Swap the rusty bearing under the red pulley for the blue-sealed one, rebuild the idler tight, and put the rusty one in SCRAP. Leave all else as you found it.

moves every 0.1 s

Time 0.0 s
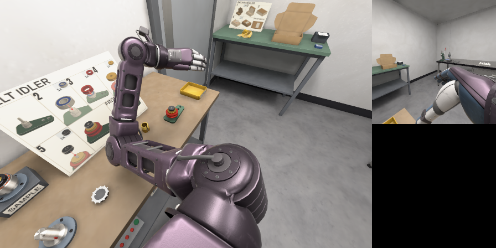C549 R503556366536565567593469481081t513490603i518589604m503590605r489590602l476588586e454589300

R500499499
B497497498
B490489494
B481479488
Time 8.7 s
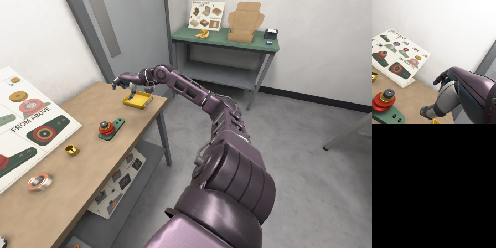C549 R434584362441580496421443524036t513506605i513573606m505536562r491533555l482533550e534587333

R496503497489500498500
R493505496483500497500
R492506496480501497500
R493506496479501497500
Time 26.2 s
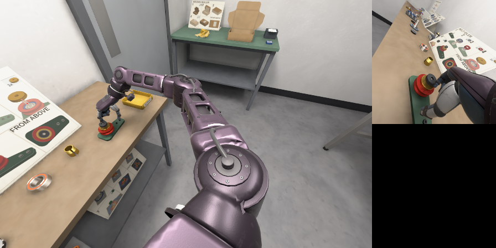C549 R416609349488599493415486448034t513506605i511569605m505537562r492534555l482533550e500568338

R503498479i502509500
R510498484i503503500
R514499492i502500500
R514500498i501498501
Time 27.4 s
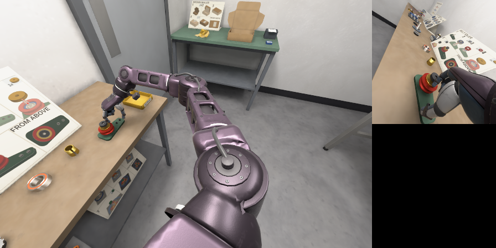C549 R421609350488599492416486447033t513506605i514566605m505537562r492534555l482533550e503568339

R486499494i497505500
R487499489i498509500
R490499485i499512500
R496499481i500513500
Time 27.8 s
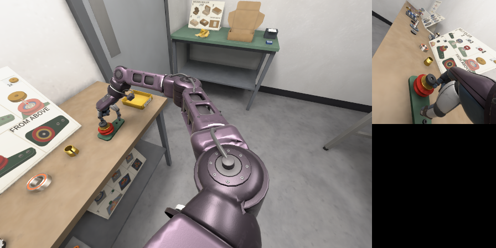C549 R416609349488599493415486448033t513506605i511566606m505537562r492534555l482533550e500568338

R500499481i500512499
R503498487i502505499
Ri502501500
Ri502497501
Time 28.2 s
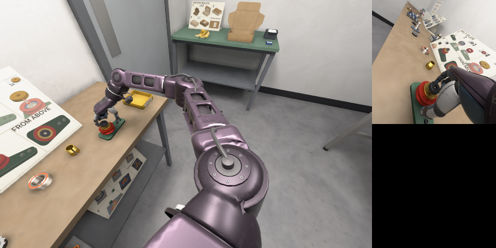C549 R416609345488599493416486448039t513506605i512578605m505537562r492534555l482533550e501568340

Ri501495501
R501499498
R506499495i500495500
R511500493i500495500
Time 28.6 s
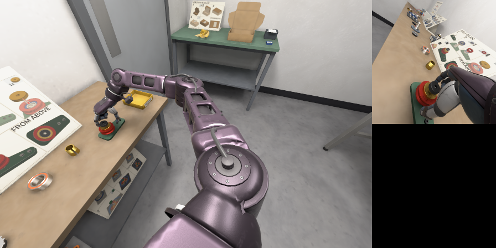C549 R417609345488599493416486448039t513506605i512577605m505537562r492534555l482533550e502568339

R514500495i501494500
R516499499i501492501
R514499505
R511499510i500490501
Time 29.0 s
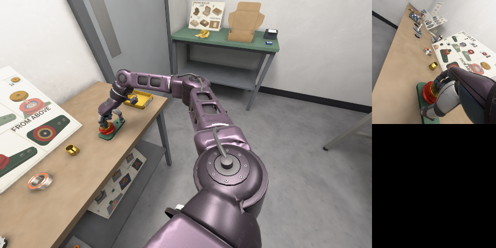C549 R422609344488599493416486447038t513506605i514576605m505537562r492534555l482533550e508568341

R505500514i499491500
R500500516
R493500514
R489499509i499503500
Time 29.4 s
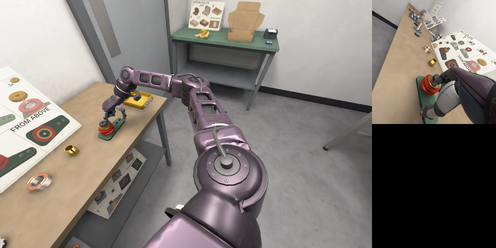C549 R422609349488599492416486447033t513506605i513566605m505537562r492534555l482533550e506568340

R487499503i499506500
R486499497i499507500
R486500492i499510500
R488500486i500512500e495497499
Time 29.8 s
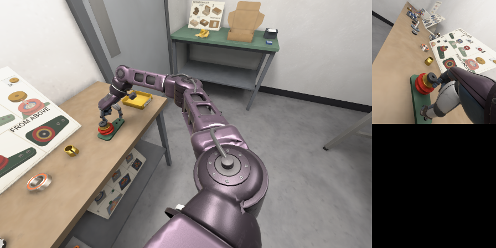C549 R418609350488599493416486448032t513506605i512565605m505537562r492534555l482533550e500568339

R493500482i501513499
R500499480i502511499
R508498483
R512499489i501499500
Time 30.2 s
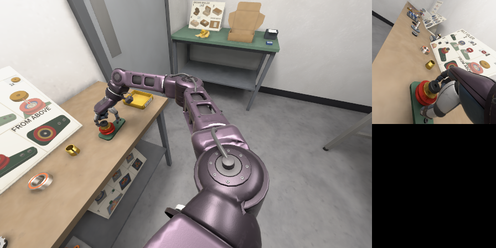C549 R417609345488599493416486448039t513506605i512579605m505537562r492534555l482533550e503568340

R513500495i500495501
R513500499i500494501
R513499505i500492501
R511499510i500491501
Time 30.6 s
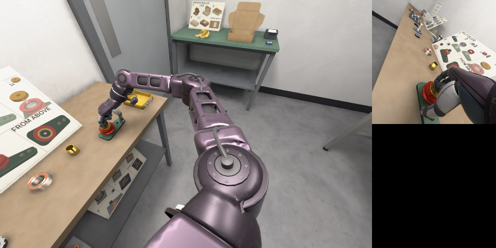C549 R421609344488599493416486447040t513506605i513579605m505537562r492534555l482533550e508568340

R506499514i499490501
R500500516i498490500
R493500516i497492500
R487500511i497498499
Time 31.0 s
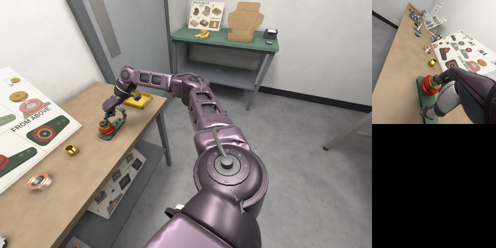C549 R422609349488599492416486447034t513506605i514568606m505537562r492534555l482533550e505568340

R486499503i498503500
R486499497i498505500
R487499492i499509500
R488499487i499511500
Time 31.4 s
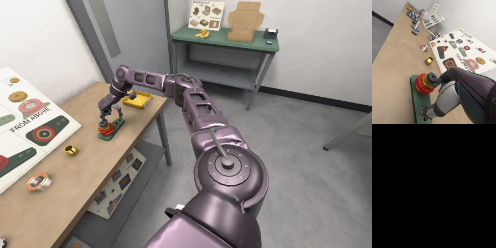C549 R418609350488599492416486448033t513506605i511566605m505537562r492534555l482533550e500568339

R494500483i501510499
R501499481i502506500
R508499486i502502500
R511499490i502500500
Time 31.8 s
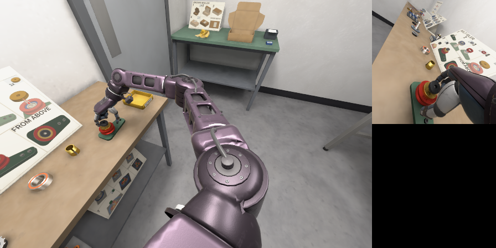C549 R417609345488599493416486448039t513506605i512578605m505537562r492534555l482533550e502568340

R513500495i501497500
R514499499
R513499505i500494501
R510499510i499494501e507496501
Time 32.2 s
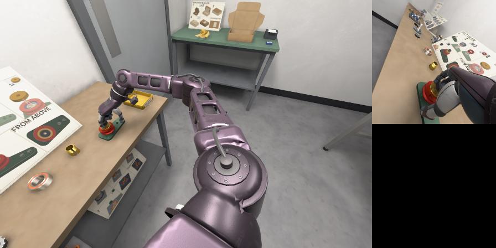C549 R421609344488599493416486447039t513506605i514578605m505537562r492534555l482533550e508568340

R504500513i498494500
R498499515i498497500
R492500513i498501500
R488499508i498503500
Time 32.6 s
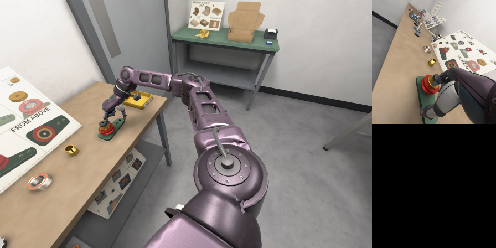C549 R422609349488599492416486447034t513506605i513569606m505537562r492534555l482533550e506568340

R486499502i498504500
R485499497i499506500
R487500491i500507499
R489500487i501507499
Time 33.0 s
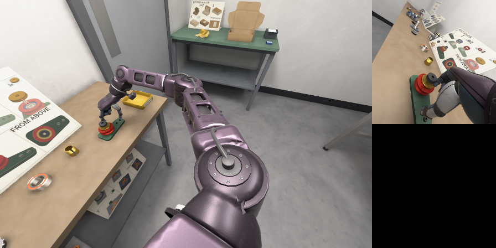C549 R418609350488599492416486448035t513506605i511571605m505537562r492534555l482533550e500568339

R495500484i501506499
R500499484i502503500
R502499489i502500501
Ri502498501
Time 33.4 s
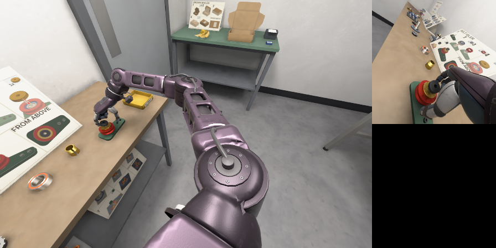C549 R416609345488599493416486447039t513506605i512577605m505537562r492534555l482533550e501568339

Ri501497501
Ri501496500
Ri500496500
R501499499i500496500
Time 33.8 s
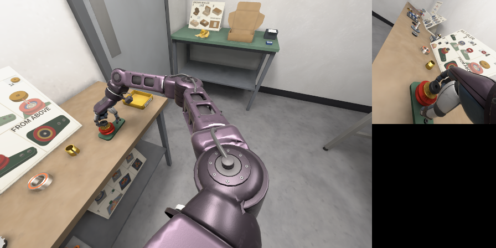C549 R416609345488599493416486447038t513506605i513576605m505537562r492534555l482533550e501568339

Ri500496500
Ri500495500
hold
Ri500494500
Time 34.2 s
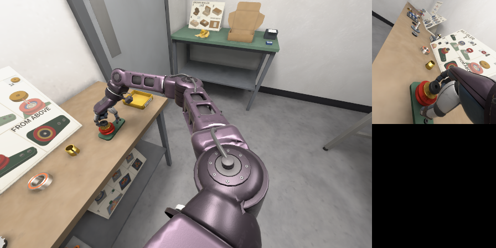C549 R416609345488599493416486447038t513506605i513575605m505537562r492534555l482533550e501568339

hold
hold
Ri500494501
R501499499t500502500i500495501
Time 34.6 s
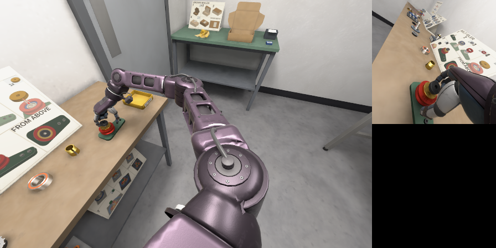C549 R416609345488599493416486447037t513506605i513575605m505537562r492534555l482533550e501568339

R494497495503500495500t500503500i500497501
R486494490507500489500t500503500i500499500
R486494489507500489500t500503500i500501500
R492496493t500503500
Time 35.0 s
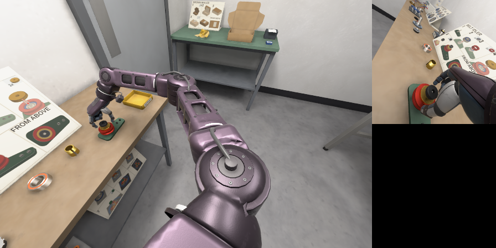C549 R413608343497600498415496447034t513508605i513573606m505537562r492534555l482533550e494565338

Rt500499500i500501500
Rt500509499i500488500l501500499
Rt500501500i500499500l501500500
Rt500501500i500497500
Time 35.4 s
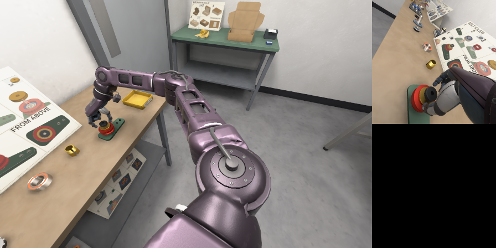C549 R412607342500600500415500447026t513514604i513568606m505537562r492534555l482533550e494565338

Ri500499499
Rt500503500
Ri500496500
Rt500504500i500495500
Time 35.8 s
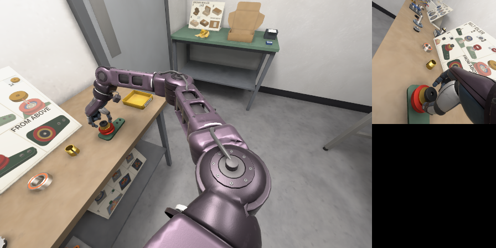C549 R412607342500600500415500447024t513515605i513567605m505537562r492534555l483533550e494565338

Rt500504500
Rt500504500i500495500
Rt500504500i500495500
Rt500504500
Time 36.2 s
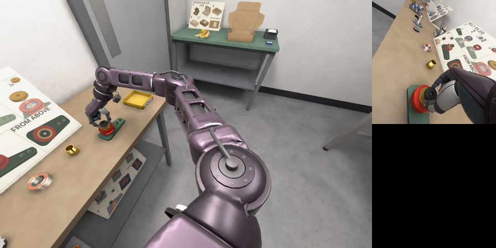C549 R412607342500600500415500447017t513519605i513561605m505537562r492534555l483533550e494565338

Rt500504500i500495500
Rt500505500i500496500
Rt500501500i500499500
Rt500507498i501494498
Rt501513496i502487496m500500497r500500498l500500498
Rt501519494i502482495
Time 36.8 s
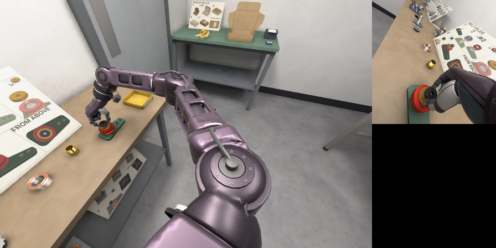C549 R412607342500600500415500447013t513521604i513558605m505537561r492534555l483533550e494565338

Rr500500497
R500497498m500500497l500500498
R500492498r500500498
R500484497m500500497r500500498l501500498
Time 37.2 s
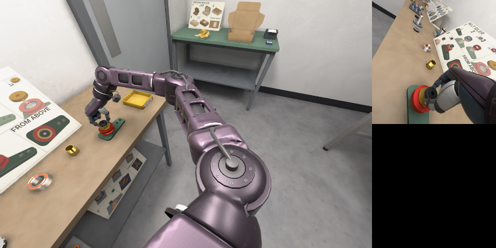C549 R412607342500600500415500447013t513522604i513557605m505537558r492534552l482533547e494564338

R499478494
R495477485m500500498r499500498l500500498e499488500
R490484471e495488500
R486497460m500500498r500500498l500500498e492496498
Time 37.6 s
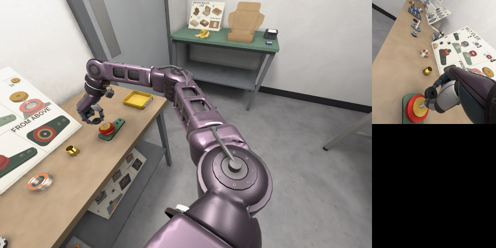C549 R410599337500600500415500447013t513522604i512558605m505537555r492534550l482533545e493560338

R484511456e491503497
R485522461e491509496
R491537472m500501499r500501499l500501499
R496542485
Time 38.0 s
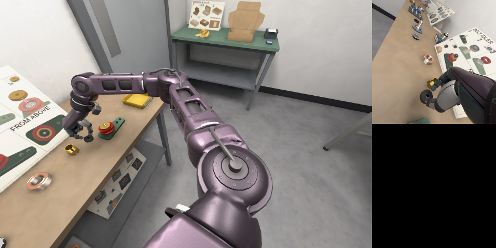C549 R405606323500600500415500447000t513532602i514547603m505537553r492534548l482533544e489563337

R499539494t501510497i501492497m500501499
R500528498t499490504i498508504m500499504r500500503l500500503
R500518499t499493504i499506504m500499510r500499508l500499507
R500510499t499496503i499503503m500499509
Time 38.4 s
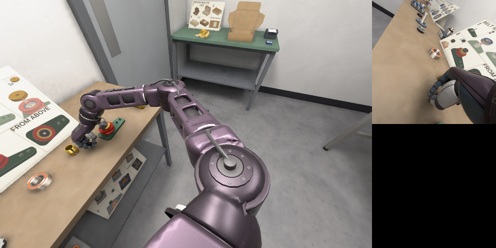C549 R404619321500600499415500447000t513530603i513550605m505536557r492534551l482533546e489569336

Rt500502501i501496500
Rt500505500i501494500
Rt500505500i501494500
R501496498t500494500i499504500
